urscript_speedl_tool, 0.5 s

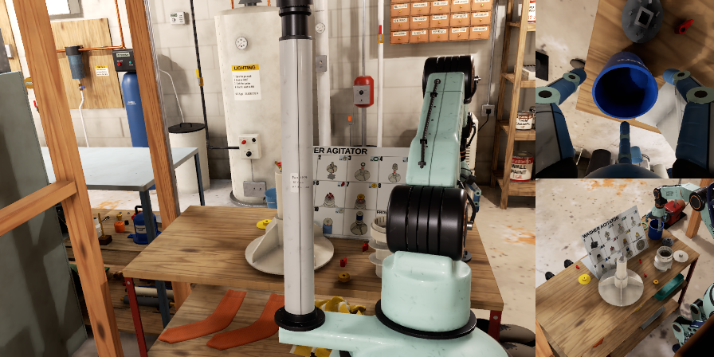R 512 577 1263, -1 100 -1, -93 0 36, 117, tips 0 -67 147, 57 33 147, -58 34 147. Base. Camera 1409, -2 33 94, 100 7 0

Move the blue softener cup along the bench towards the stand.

speedl(in_tool([0.000, 0.000, 0.025, 0.00, 0.00, 0.00]), a=5)
rq_move(44)
set_thumb([0.000, 0.000, 0.000])
set_index([0.000, 0.000, 0.000])
set_middle([0.000, 0.000, 0.000])
set_base([0.000, 0.000, 0.000])
